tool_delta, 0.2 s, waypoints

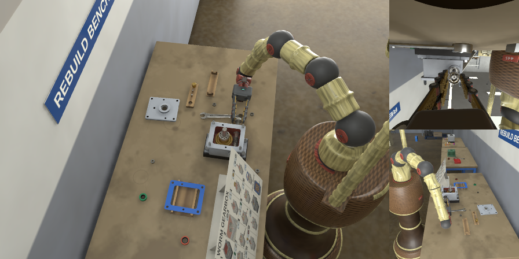R 156 1383 928, -17 0 -98, 98 9 -17, 33. Base. Camera 1465, -3 85 53, 100 4 0

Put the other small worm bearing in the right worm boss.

R500500503500500510467 B500500500
